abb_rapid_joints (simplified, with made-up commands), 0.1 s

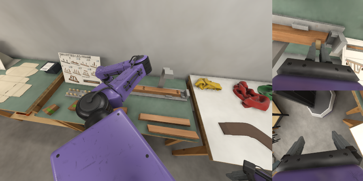R joints 137 66 35 127 86 101 -93, 323 -264 244, -38 4 -93, 88 34 -34, 94. L joints 91 13 -63 110 -79 74 67, 253 645 103, 25 23 -94, -68 74 0, 18. Torso joints 764. Base. Head 52 54. Camera 95 58 751, 36 46 -81, 79 -62 0
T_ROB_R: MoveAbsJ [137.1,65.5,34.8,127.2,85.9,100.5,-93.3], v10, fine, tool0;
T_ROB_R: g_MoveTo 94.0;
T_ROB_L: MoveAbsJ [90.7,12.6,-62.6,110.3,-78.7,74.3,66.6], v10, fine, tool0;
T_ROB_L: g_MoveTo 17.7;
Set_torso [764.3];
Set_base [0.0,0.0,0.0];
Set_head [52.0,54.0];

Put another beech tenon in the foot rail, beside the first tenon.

T_ROB_L: MoveAbsJ [89.9,12.9,-61.6,109.8,-77.4,73.7,66.4], v40, fine, tool0;
T_ROB_L: g_MoveTo 0.0;
Set_base [0.2,0.0,0.0];
